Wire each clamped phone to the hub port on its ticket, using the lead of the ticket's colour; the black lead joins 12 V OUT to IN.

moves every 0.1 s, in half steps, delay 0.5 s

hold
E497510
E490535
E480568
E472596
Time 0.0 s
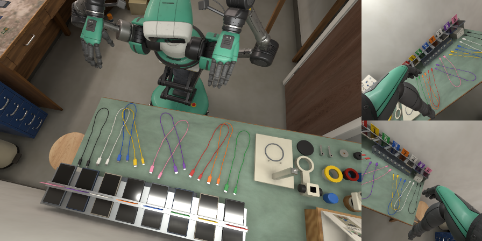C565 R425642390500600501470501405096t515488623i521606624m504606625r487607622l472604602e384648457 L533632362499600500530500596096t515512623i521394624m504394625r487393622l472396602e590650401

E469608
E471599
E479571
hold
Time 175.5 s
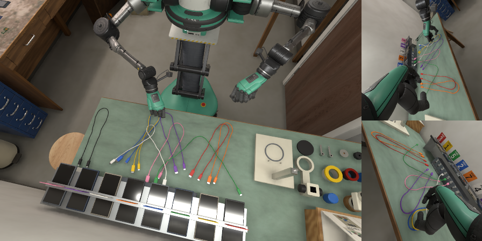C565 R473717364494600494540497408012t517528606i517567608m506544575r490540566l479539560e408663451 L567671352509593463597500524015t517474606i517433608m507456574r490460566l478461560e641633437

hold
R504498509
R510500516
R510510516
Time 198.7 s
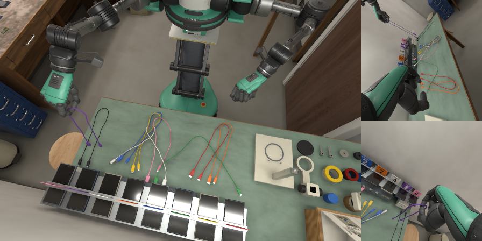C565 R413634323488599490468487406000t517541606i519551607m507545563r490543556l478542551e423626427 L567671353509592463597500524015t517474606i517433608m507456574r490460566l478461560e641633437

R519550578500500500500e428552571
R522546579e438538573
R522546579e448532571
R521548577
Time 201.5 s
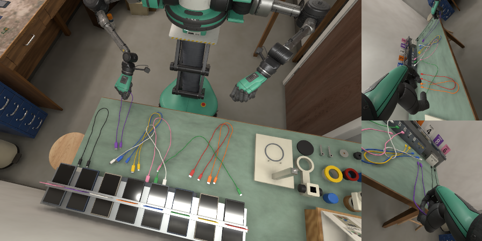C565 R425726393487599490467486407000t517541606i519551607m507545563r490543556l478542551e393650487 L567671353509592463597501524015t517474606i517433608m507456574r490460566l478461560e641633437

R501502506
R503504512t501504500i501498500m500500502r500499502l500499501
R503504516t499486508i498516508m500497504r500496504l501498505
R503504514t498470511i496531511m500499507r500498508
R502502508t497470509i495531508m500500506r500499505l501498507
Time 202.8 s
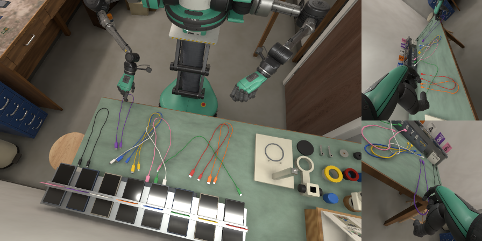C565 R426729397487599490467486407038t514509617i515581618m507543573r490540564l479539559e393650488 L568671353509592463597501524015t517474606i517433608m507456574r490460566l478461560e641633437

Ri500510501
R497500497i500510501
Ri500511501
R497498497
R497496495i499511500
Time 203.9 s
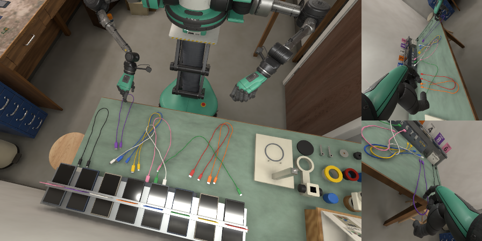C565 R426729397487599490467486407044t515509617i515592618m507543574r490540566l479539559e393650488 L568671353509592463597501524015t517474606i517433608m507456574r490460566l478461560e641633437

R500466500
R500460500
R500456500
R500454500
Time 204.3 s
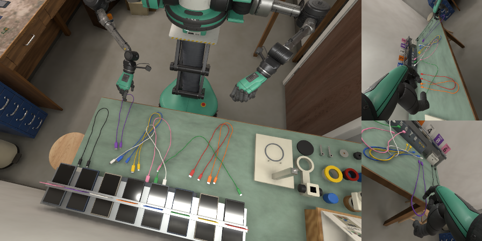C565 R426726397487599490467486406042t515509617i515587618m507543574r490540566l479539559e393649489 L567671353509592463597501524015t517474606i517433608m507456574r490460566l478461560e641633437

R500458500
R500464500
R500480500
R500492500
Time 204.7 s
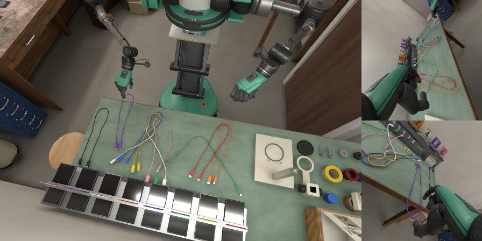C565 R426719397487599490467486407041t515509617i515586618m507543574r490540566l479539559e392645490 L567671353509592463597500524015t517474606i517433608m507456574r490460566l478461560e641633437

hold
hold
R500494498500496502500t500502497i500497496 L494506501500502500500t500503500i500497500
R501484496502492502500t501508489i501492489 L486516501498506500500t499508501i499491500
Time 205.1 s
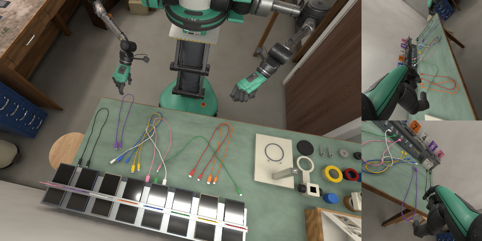C565 R426710397487599490467486407041t515509617i515586618m507543574r490540566l479539559e392641492 L567671353509592463597501524015t517474606i517433608m507456574r490460566l478461560e641633437

R500476492503486503500t501511490i501489490 L476526501496510501500t498513505i498486505
R502470489503480503500t501510493i501489494 L467532501496514501500t498515512i498484513
R501464487505472505500t501509498i501490499 L459542501494520501500t499514515i499486516
R501458485506464509500t501503500i501495500 L455548502493528504500t502510512
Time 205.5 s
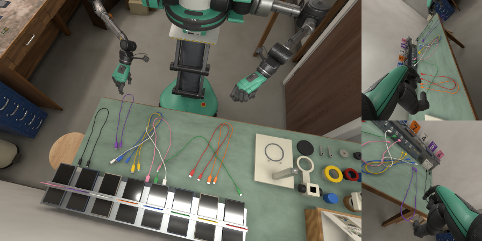C565 R426710397487599490468486406041t515509617i515585618m507543574r490540566l479539559e392641492 L567671353509592463597501524015t517474606i517433608m507456574r490460566l478461560e641633437

R501454485505456511500i500497500 L449554503491534506500t502505506
R502452483505450511500t500499500i500499500 L445556502489538507500t501502502i500500501
R500452484505446513500t500501500 L443560502487540507500t499501500
R500452484503444514500t499500499i500498499 L445560502488542509500t498501500
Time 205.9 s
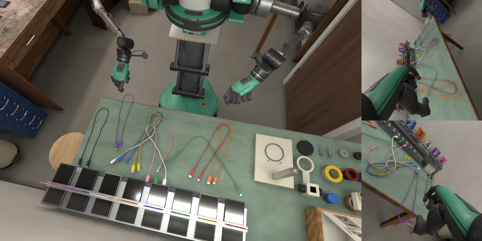C565 R427704395486599490480487403023t516520607i517572608m507543574r490540566l479539559e392639493 L561677353505592460599501515038t515489615i515415618m506456575r490460566l478461560e640634435

R502452483503444514500t500505498i501495498m500500498r500500498l500501499 L447556502490540510500
R503452485501446514500t500501500i500499500m499500500r499500500l500501500 L451552501492536508500
R503454485499450513500t501505499i501496499m500500499r500500499l500500499 L455548502493530508500e470526468
R501458487499454513500t500501501i499503501m500500501r500500501l500500501 L460542503495524505500e472524474
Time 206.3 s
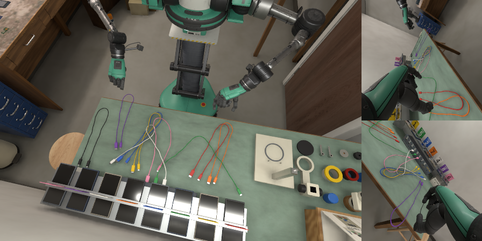C565 R427694392481598488514491401018t517523607i517568608m507543574r490540566l479539559e392635495 L550689353491588454599505489048t517496624i515410625m506456575r490460566l478461560e637638429

R501460487498460511500 L466534502495518505500e475524479
R502464489498468509500t500499501i499503501 L472530502497514505500
R502468489499474506500 L478524501498510502500
R500472492499480504500 L484516500498506500500
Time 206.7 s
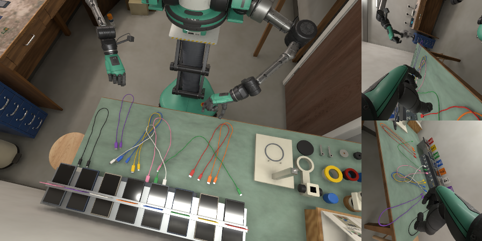C565 R427684388477595481553496415014t517526606i518565607m506543573r490540565l479539559e392634494 L538701353473584453592509461049t515497624i515410625m506456575r490460566l478461560e631645421

R501478494498486502500
R501484496498490502500
hold
hold
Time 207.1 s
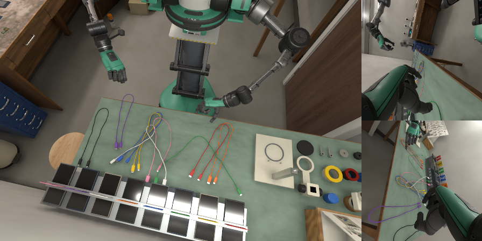C565 R427676385477594474572498431014t517527606i517567608m506543574r490540566l479539560e391635491 L531708353464582455586510450049t515497624i515410625m506456575r490460566l478461560e625650416

R500498500 L500500500
hold
hold
B503500500
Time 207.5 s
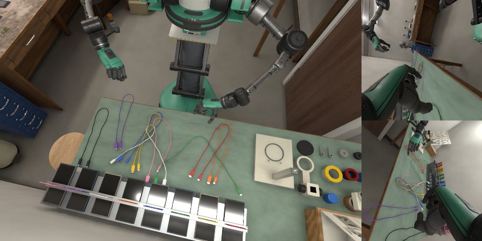C565 R427671383478593470580500440014t517527607i517567608m506543574r490540566l479539560e391637489 L529710353463582456585510448049t515497624i515410625m506456575r490460566l478461560e624652415

B508499500
R500502498 B514499500
B520499500
B525499500
B529498500
B533498500
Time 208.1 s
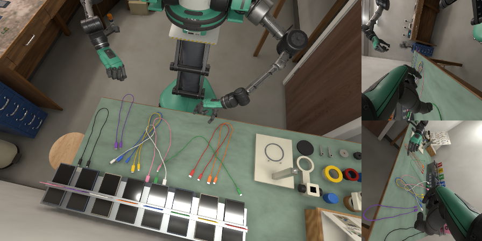C565 R427671383478593470580500440014t517526607i517567608m506543574r490540566l479539560e391637488 L529710353463581455585510448049t515497624i515410625m506456575r490460566l478461560e624652415

B536497500
B539497500
B541497500
B542497500
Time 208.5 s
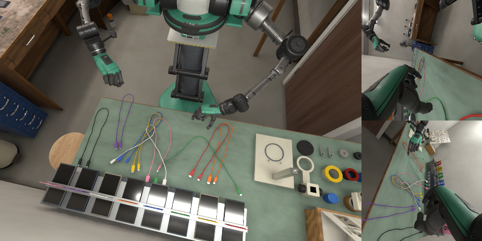C565 R425671374478593470580500440014t517526607i517567608m506543574r490540566l479539560e389637480 L526710343463582455585510448049t515497624i515410625m506456575r490460566l478461560e621652407

B541497500
B540498500
B539498500
B537498500
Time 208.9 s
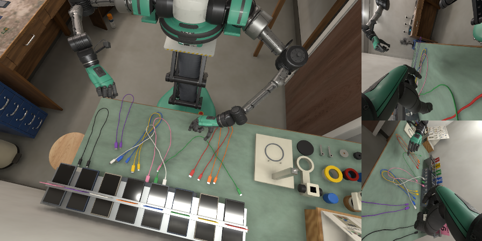C565 R420671358478593470580500440014t517526607i517567608m506543574r490540566l479539560e385637466 L522710328463582455585510448049t515497624i515410625m506456575r490460566l478461560e617652392

B534497500
B530498500
B525498500
B520499500
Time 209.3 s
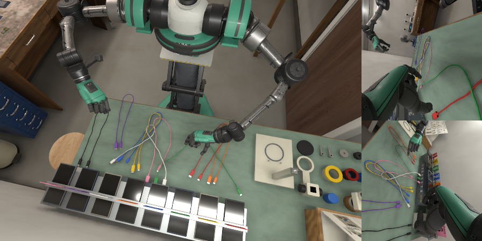C565 R416671341478593470580500440014t517526607i517567608m506543574r490540566l479539560e380637448 L517710311463582455585510448049t515497624i515410625m506456575r490460566l478461560e613652375

B515499500
B510499500
hold
hold
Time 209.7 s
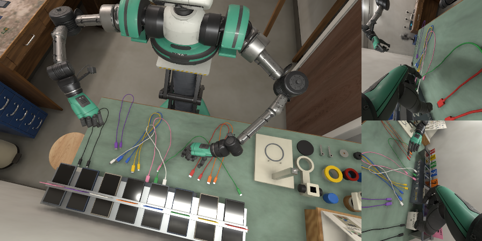C565 R412671327478593470580500440014t517526607i517567608m506543574r490540566l479539560e376637434 L513711297463582456585510448049t515497624i515410625m506456575r490460566l478461560e609652361

hold
hold
hold
hold
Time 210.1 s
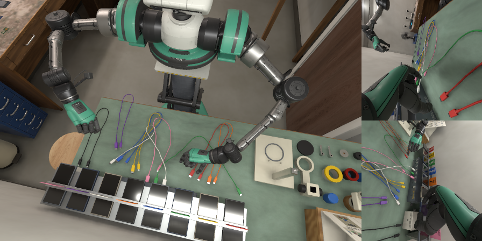C565 R410671321478593470580500440014t517526607i517567608m506543574r490540566l479539560e374637427 L512710291463582456585510448049t515497624i515410625m506456575r490460566l478461560e607652354

hold
hold
hold
L500492498
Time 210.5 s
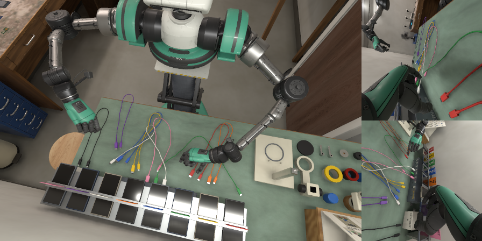C565 R410671322478593470580500440014t517526607i517567608m506543574r490540566l479539560e374637427 L512710292463582455585510448049t515497624i515410625m506456575r490460566l478461560e606652354

L501490496
L500506498
L500526500
L500532500
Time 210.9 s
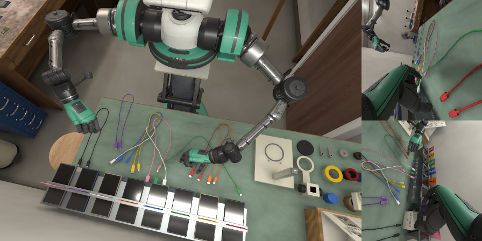C565 R410671322478593470580500440014t517526607i517567608m506543574r490540566l479539560e374637427 L512710292463582455585510448049t515497624i515410625m506456575r490460566l478461560e607652354

L500524500
L500512500
hold
hold
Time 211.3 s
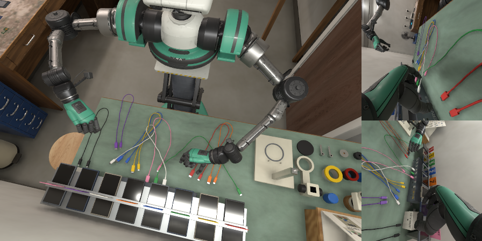C565 R410671322478593470580500440014t517526607i517567608m506543574r490540566l479539560e374637427 L512711291463582456585510448049t515497624i515410625m506456575r490460566l478461560e606652354

L502510502
L502520502500500502500
L502532502
L502536502
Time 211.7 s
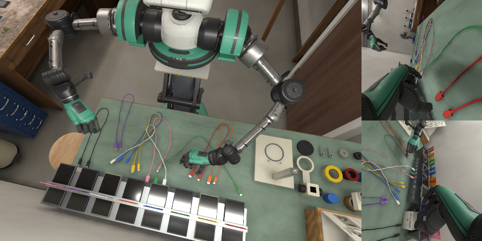C565 R410671322478593470580500440014t517526607i517567608m506543574r490540566l479539560e374637427 L512715291463582455585510448049t515497624i515410625m506456575r490460566l478461560e605654353

L500534502
L500524500
L500512500
L502502498
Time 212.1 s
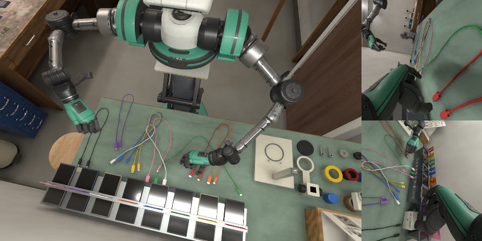C565 R410671322478593470580500440014t517526607i517567608m506543574r490540566l479539560e374637427 L512717291463581456585511448049t515497624i515410625m506456575r490460566l478461560e605655354

L505502497
L509502494t501500500
L514500491
L518500490t502500500
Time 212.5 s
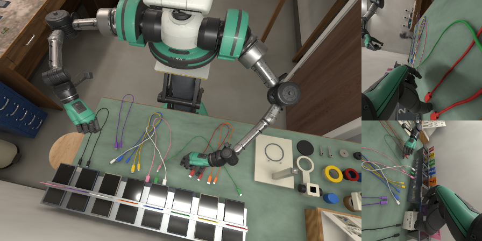C565 R410671322478593470580500440014t517526607i517567608m506543574r490540566l479539560e374637427 L512725291462581456585511448049t514497624i515410625m506456575r490460566l478461560e604659354

L516500490e502494498
L512502491t502501500
L507502494
hold
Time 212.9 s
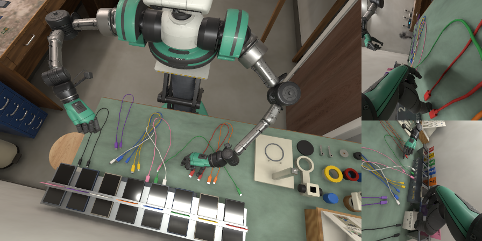C565 R410671322478593470580500440014t517526607i517567608m506543574r490540566l479539560e374637427 L513725290463581455585511448048t514496624i515410625m506456575r490460566l478461560e604659354

Lt503503500
hold
Lt502502500i500503496
L499502496500500498500t502497494i500508487
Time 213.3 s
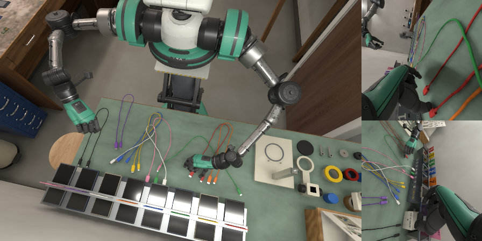C565 R410671322478593470580500440014t517526607i517567608m506543574r490540566l479539560e374637427 L516725289462581456585511448047t514495624i515410625m506456575r490460566l478461560e604658354

L497502495499500496500t502490486i501511483
L494502493497498495500t501489484i501510487
L494500493497498495500t500490487i501510494
L495500495497500495500t501489494i501510499
L495498495497500495500t501493498i501505500
Lt501497500i501504500
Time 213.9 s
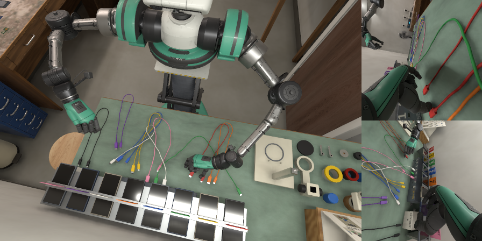C565 R410671322478593470580500440014t517526607i517567608m506543574r490540566l479539560e374637427 L517725288463581455585510448044t514495623i515415621m506456575r490460566l478461560e604658354

Li500502500
Lt500500499
Lt500497500
Lt500496499i501505498m500500499l501500499
